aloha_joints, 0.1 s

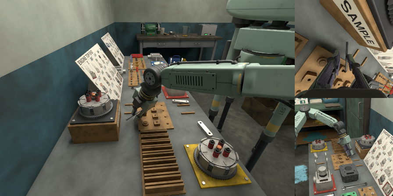R joints -35 110 94 122 -106 -50 -89, 596 -296 41, 3 -45 -89, 6 -89 45, 22. Torso joints 597. Base. Camera 903 116 431, -58 -64 -51, -75 67 1
[-0.603, 1.914, 1.635, 2.133, -1.844, -0.866, -1.546, 0.18, 0.597, 0.000, 0.000, 0.000]

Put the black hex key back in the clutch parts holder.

[-0.494, 1.926, 1.615, 2.059, -1.855, -1.064, -1.593, 0.18, 0.594, 0.000, 0.000, 0.000]
